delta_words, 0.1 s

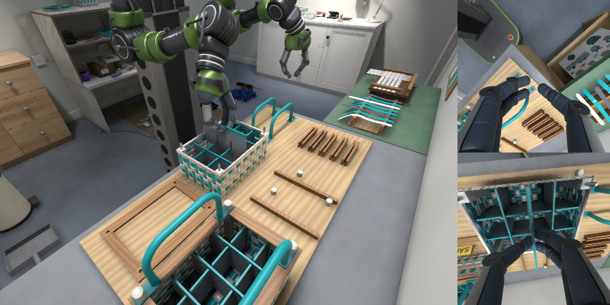R -22 321 499, 21 98 -5, 63 -10 77, 0, tips 0 -8 144, 12 7 146, -12 7 146. L 238 313 855, 0 100 0, 100 0 3, 12, tips 0 15 145, 12 -14 147, -12 -14 146. Base. Camera 1273, -2 64 77, 100 3 0

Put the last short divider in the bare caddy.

R down 30 away 1 tipaway 0t500513493i500489495m500489495 L right 0 open 1t500500500i500500500m500500500 B500500500
